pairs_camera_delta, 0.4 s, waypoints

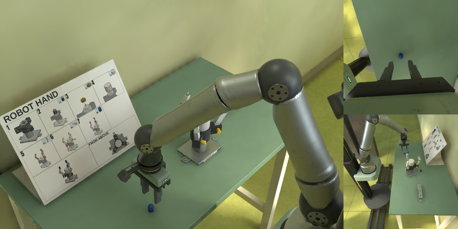R -59 232 1260, 0 76 66, -71 -46 53, 40. Base. Camera 1073, 0 -76 -65

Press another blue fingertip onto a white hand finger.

position x=-3 y=+17 z=+9 rotation rx=+0.0 ry=-0.6 rz=-0.6 | base forward=+0 left=+0 turn_left=+0.0
